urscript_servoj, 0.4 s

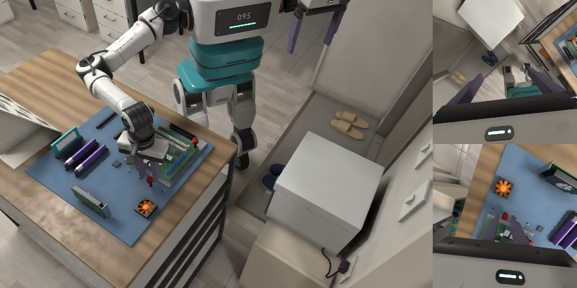R joints 63 63 -51 86 -103 104 55, 479 -440 71, 0 0 -100, -61 -79 0, 32. L joints 129 35 -86 103 128 -107 74, 346 136 327, 0 0 -100, 0 -100 0, 128. Torso joints 355. Base. Camera 1029 -497 903, -56 28 -78, 38 92 6
servoj([1.1055, 1.1007, -0.8874, 1.5085, -1.7998, 1.8096, 0.9662]) # right
rq_move(191) # right
servoj([2.2478, 0.6187, -1.5027, 1.7935, 2.2361, -1.8674, 1.2975]) # left
rq_move(0) # left
set_torso([0.355])
set_base([0.000, 0.000, 0.0000])

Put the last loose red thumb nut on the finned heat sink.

servoj([1.0647, 1.1064, -0.8972, 1.5111, -1.8083, 1.7617, 0.9643]) # right
set_base([0.000, 0.000, -0.0001])
